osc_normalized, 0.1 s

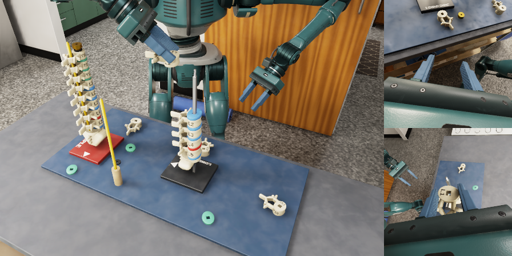R 583 -51 404, 11 71 -70, 99 -15 1, 40. L 356 199 113, 35 -62 -70, -87 -49 0, 55. Base. Camera 1246 -26 701, -79 3 -61, 3 100 0

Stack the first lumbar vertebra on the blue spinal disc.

[0.009, 0.090, 0.000, 0.000, 0.000, -0.012, 0.42, 0.000, 0.000, 0.000, 0.000, 0.000, 0.000, 0.00, 0.000, 0.000, 0.000]
